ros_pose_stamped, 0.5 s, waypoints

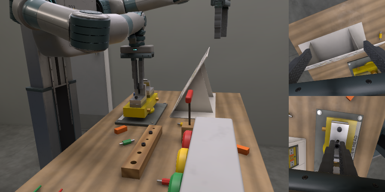R 430 -33 149, 0 0 -100, -98 -18 0, 12. L 706 219 338, 0 0 -100, 0 -100 0, 128. Base. Camera 915 -899 387, -45 85 -27, 89 46 -4
right_pose: {position: {x: 0.4296, y: -0.0328, z: 0.1492}, orientation: {x: 0.769, y: -0.639, z: 0.001, w: 0.001}}
right_gripper: {position: 0.0116}
left_pose: {position: {x: 0.7064, y: 0.2188, z: 0.3384}, orientation: {x: -1.000, y: 0.000, z: 0.001, w: 0.000}}
left_gripper: {position: 0.1280}
base: {forward: 0.0000, left: 0.0000, turn_left: 0.000}

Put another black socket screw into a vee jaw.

right_pose: {position: {x: 0.4265, y: -0.0313, z: 0.1488}, orientation: {x: 0.773, y: -0.634, z: 0.000, w: 0.002}}
right_gripper: {position: 0.0000}
left_pose: {position: {x: 0.7064, y: 0.2184, z: 0.3385}, orientation: {x: -1.000, y: 0.000, z: 0.001, w: 0.001}}
base: {forward: 0.0001, left: 0.0000, turn_left: 0.000}
